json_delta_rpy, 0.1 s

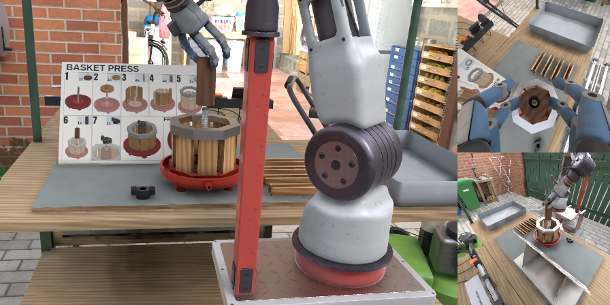R 743 190 338, 31 -54 -79, -87 -50 0, 61, tips 18 -39 146, 18 39 146, -18 29 146, -18 -29 146. Base. Camera -410 334 472, 94 -16 -31, -16 -99 5

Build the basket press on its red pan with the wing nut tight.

{"arm": {"position": {"x": 0.1, "y": -0.1, "z": -2.0}}}
